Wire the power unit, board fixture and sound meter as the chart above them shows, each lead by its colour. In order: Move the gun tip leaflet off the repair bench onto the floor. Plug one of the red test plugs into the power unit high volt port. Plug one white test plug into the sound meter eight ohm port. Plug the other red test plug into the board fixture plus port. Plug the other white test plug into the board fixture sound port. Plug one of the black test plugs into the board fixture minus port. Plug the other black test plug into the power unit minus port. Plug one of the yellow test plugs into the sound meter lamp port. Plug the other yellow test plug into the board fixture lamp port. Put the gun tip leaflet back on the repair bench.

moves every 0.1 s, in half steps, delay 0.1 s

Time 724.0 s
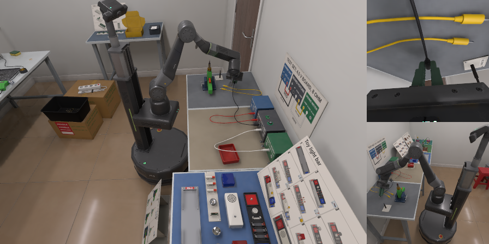C543 R581714579522582552408500539010e491609554

R454466409500548500500
R444478391500552500500
R444484387498554501500
R455492381498558501500
R467498375498560501500
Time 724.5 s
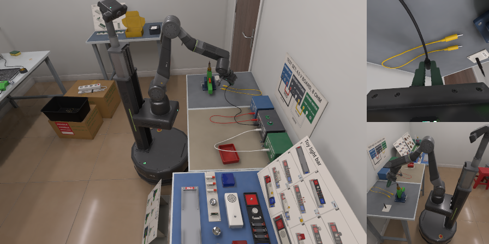C543 R569707553543582537435500576010e470600548

R490506370498560501500
R510512371498558501500
R529518382498554501500
R539520397499548498500
R545520421499536498500
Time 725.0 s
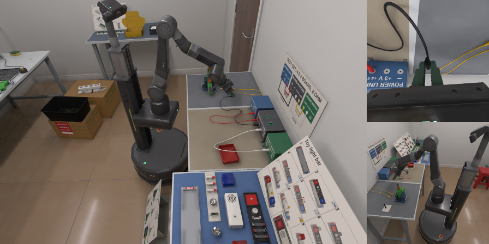C543 R570709522555583513478499598010e471601544

R548518444497526499500
R551518467497516499500
R547518483500508500500
R538512492500504500500
R528508497
